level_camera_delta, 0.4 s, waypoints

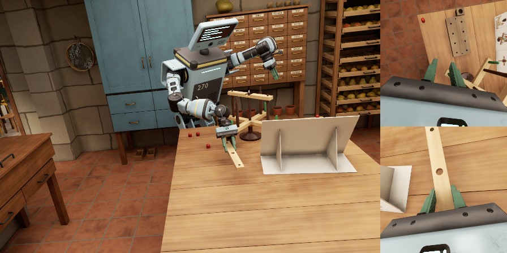R 136 680 1362, 8 78 -62, -99 2 -11, 36. L 509 444 1844, 37 91 -19, -45 -1 -90, 30. Base. Camera 1567, -4 36 93, 99 11 0

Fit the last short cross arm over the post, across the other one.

R493451526509546477464 L500500500 B500500500
